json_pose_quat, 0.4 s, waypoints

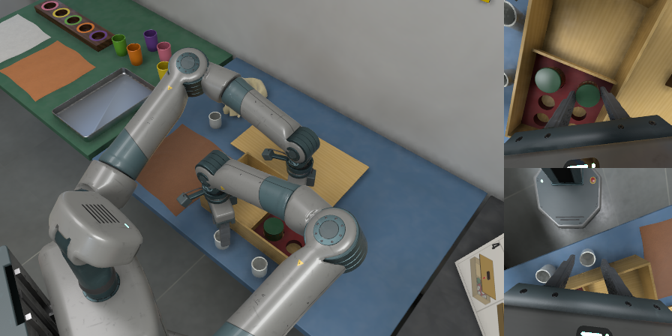R 364 158 68, 0 0 -100, 16 99 0, 64. L 586 142 47, -1 0 -100, 63 78 -1, 61. Base. Camera 118 -486 1153, 30 56 -77, 88 -48 -1
{"right": {"position": [0.364, 0.158, 0.068], "rotation": [0.000, -0.079, -0.997, 0.000], "gripper": 0.064}, "left": {"position": [0.586, 0.142, 0.047], "rotation": [0.002, -0.335, -0.942, 0.002], "gripper": 0.061}, "base": [0.000, 0.000, 0.000]}

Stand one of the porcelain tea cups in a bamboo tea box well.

{"right": {"position": [0.363, 0.157, 0.035], "rotation": [0.001, -0.079, -0.997, 0.000], "gripper": 0.061}, "left": {"position": [0.587, 0.142, 0.096]}}
